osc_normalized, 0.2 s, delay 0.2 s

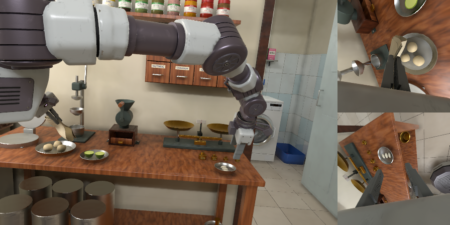R 746 -213 135, 34 34 -88, -63 -62 -48, 57. L 368 440 131, 60 4 -80, -80 -5 -60, 5. Camera -44 -641 438, 69 69 -20, 71 -70 8

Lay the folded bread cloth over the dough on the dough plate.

[-0.006, -0.001, 0.004, 0.000, 0.000, 0.000, -0.10, -0.057, -0.002, -0.073, 0.015, -0.120, 0.006, 0.92]
